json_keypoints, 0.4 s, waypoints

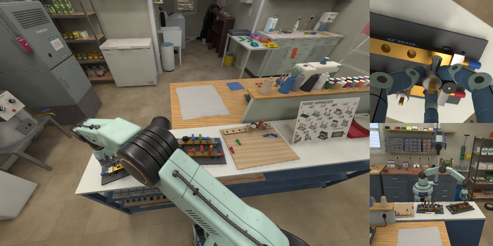R 382 533 111, 0 -1 -100, 1 100 -1, 18, tips 0 -16 146, 15 8 146, -15 9 146. Base. Head -6 47. Camera 51 202 715, 68 -7 -73, -11 -99 0
{"arm": {"points": [381.9, 533.4, 231.1, 381.5, 513.8, 111.2, 381.8, 551.4, 111.0], "thumb": [0.0, -15.8, 146.0], "index": [14.7, 8.5, 146.1], "middle": [-15.4, 8.6, 146.4]}, "base": [0.0, 0.0, 0.000], "head": [-0.106, 0.821]}

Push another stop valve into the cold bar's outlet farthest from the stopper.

{"arm": {"points": [378.6, 541.2, 205.1, 378.4, 523.8, 85.1, 378.6, 558.2, 85.0], "thumb": [0.0, 9.8, 130.3], "index": [-15.4, -9.4, 123.1], "middle": [16.4, -9.5, 121.4]}, "base": [0.0, 0.7, 0.000], "head": [-0.108, 0.821]}
